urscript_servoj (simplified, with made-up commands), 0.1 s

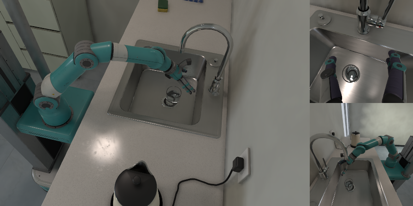R joints -22 37 68 -9 34 82, 644 230 984, 66 26 -70, 36 -93 0, 106, tips 0 -63 122, 10 64 123, -10 63 123. Torso joints 452. Camera 608 -515 1791, -9 58 -81, 98 22 5
servoj([-0.3756, 0.6471, 1.1920, -0.1536, 0.5912, 1.4257])
rq_move(0)
set_thumb([0.000, -0.063, 0.122])
set_index([0.010, 0.064, 0.123])
set_middle([-0.010, 0.063, 0.123])
set_torso([0.452])

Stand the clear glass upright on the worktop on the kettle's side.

servoj([-0.4052, 0.6460, 1.2438, -0.1731, 0.6486, 1.4164])
set_index([0.010, 0.063, 0.123])
set_middle([-0.010, 0.062, 0.123])
